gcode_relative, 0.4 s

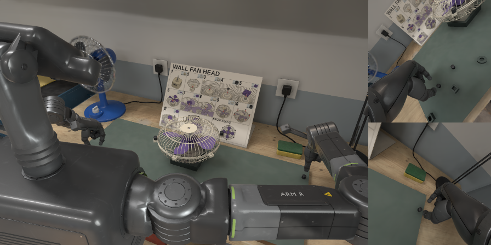R 470 -582 82, 0 0 -100, 92 -38 0, 13, tips 15 27 125, 15 66 126, 7 44 74, -10 40 66, -21 39 59. L 435 195 81, 0 0 -100, -84 54 0, 13, tips 15 -27 124, 15 -67 125, 6 -44 74, -9 -40 66, -21 -39 60. Base. Camera -286 -301 714, 82 17 -55, 20 -98 -1

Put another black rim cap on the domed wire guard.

T1 G91 G1 X-0.1 Y-0.2 Z-4.0 A0.0 B0.0 C0.0 S13.5
T2 G91 G1 X0.7 Y-0.2 Z-3.7 A0.0 B0.0 C0.0 S12.2
